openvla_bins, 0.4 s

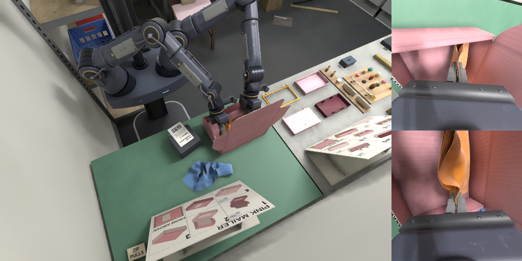R 131 7 968, 27 76 59, 37 48 -79, 3. L 254 -52 983, 1 85 53, 37 49 -79, 3. Base. Camera 1754, -3 -45 -89

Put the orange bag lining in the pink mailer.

120 119 148 136 125 129 8 120 119 148 135 125 129 5 128 128 128
